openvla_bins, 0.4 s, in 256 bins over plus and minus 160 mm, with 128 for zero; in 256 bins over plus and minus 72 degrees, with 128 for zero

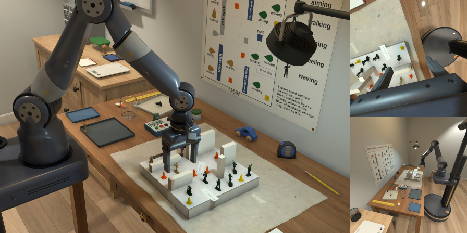R 17 144 1182, -2 89 45, -83 24 -50, 87. Base. Camera 861, 2 -89 -45

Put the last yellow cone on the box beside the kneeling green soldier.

123 114 121 128 128 128 209 128 128 128
